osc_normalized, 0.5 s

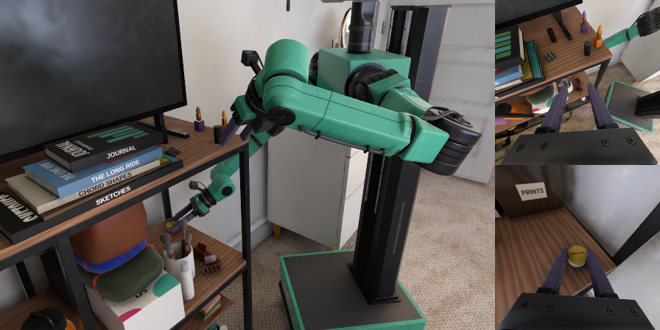R 629 -76 524, 83 17 -53, 21 -98 0, 37. L 419 280 972, 32 -64 -70, -89 -45 0, 39. Camera 459 937 1219, -9 -90 -43, -99 11 -2

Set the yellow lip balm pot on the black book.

[-0.133, -0.138, 0.234, 0.003, -0.044, 0.197, 0.26, -0.002, -0.002, 0.001, 0.000, 0.000, 0.000, 0.03]
